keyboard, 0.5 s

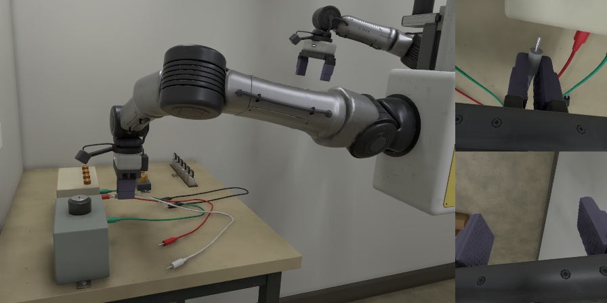R 277 47 1278, -13 99 2, -60 -10 79, 94. L -227 333 884, -4 100 -1, -36 0 93, 11. Base. Camera 405, 1 24 97, 100 -5 0

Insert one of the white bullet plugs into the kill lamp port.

L> a16 f12 s3 x10
